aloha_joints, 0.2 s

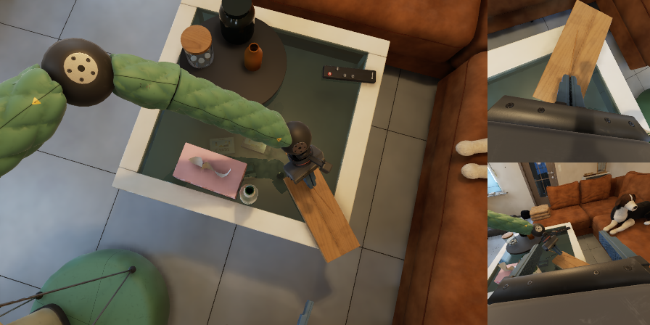R joints 59 63 -70 123 12 -23 -121, 785 -189 864, 78 59 -19, 61 -79 8, 110. L joints 84 24 -120 65 -39 36 -71, 952 61 549, 9 -59 -80, -99 -15 0, 2. Torso joints 503. Camera 717 63 1481, 9 16 -98, 88 -48 0
[1.468, 0.414, -2.098, 1.130, -0.672, 0.631, -1.244, 0.02, 1.024, 1.104, -1.229, 2.141, 0.208, -0.393, -2.118, 1.00, 0.503]

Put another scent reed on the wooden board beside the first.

[1.426, 0.328, -2.046, 1.039, -0.684, 0.722, -1.330, 0.00, 1.025, 1.104, -1.230, 2.141, 0.208, -0.394, -2.118, 1.00, 0.503]
